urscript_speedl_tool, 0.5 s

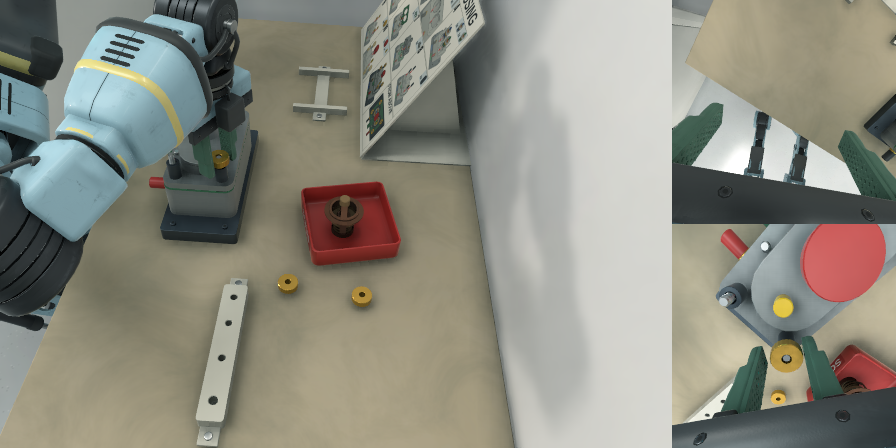R -136 535 588, 1 100 0, 55 0 83, 34. L -215 428 1012, 0 100 0, 33 0 -94, 110. Base. Camera 661, 4 75 66, 100 -5 0

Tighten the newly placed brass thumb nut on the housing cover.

speedl(in_tool([-0.001, 0.000, 0.000, 0.01, -0.01, -2.23]), a=5) # right
rq_move(176) # right
speedl(in_tool([0.000, 0.000, 0.000, 0.00, 0.00, 0.00]), a=5) # left
rq_move(0) # left
set_base([0.000, 0.000, 0.000])
